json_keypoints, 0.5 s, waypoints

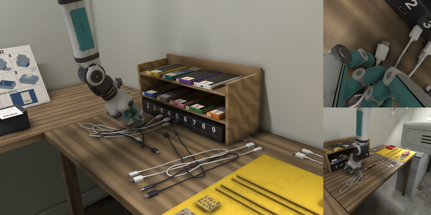R 589 216 24, 56 10 -82, -2 -99 -13, 21, tips 0 -20 143, -21 7 91, 12 16 147, 15 1 116, 11 -11 116. Base. Camera 159 -779 459, 45 82 -34, 86 -50 -7
{"arm": {"points": [521.3, 204.5, 122.3, 589.3, 236.2, 26.5, 588.5, 196.0, 21.1], "thumb": [0.0, -20.1, 143.4], "index": [-20.6, 6.9, 90.6], "middle": [11.9, 16.4, 146.7], "ring": [14.5, 0.6, 115.5], "little": [11.4, -10.6, 115.6]}, "base": [0.0, 0.0, 0.000]}

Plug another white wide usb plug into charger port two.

{"arm": {"points": [524.9, 207.2, 108.7, 595.7, 237.2, 14.5, 594.3, 197.9, 9.3], "thumb": [0.0, -19.8, 143.5], "index": [-20.1, 6.7, 92.5], "middle": [12.2, 16.9, 146.3], "ring": [13.6, -3.5, 111.5], "little": [13.6, -6.4, 111.2]}, "base": [0.2, 0.1, 0.000]}
